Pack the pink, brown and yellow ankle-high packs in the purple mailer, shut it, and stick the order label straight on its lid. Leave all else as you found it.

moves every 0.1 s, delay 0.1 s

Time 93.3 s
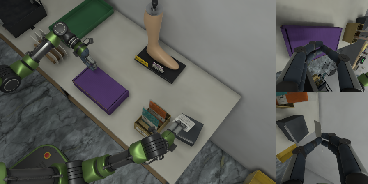C565 R541756333563540566520409535000t500492644i512506646m488505646e435757280 L440784419546582466561443445000t500504644i512494646m488496646e344758385

R451459541509510492500
R447469544509505494500
R442478546507500496500 L499499499
R440486547506497497500
R438496546505495499500t500505498m500493496
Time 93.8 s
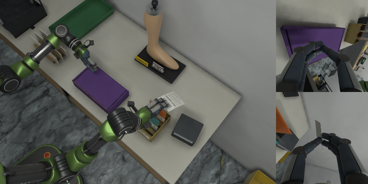C565 R521739350576524560514403521000t500492644i512506646m488505646e422763287 L440787419546582466561443445000t500504644i512494646m488496646e344758385

R438506543504495501500
R438517540502496504500
R438526536500496506500
R437533534499496507500
R437536533498496507500
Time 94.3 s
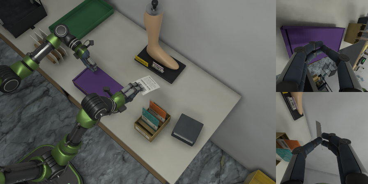C565 R495742368572523565516403518000t500492644i512507646m488505646e409768290 L440787419546582466561443445000t500504644i512494646m488496646e344758385

R437537533497496507500
R438538532496495507500
R438538532495495507500
R438538532494495507500
R438537532494496507500
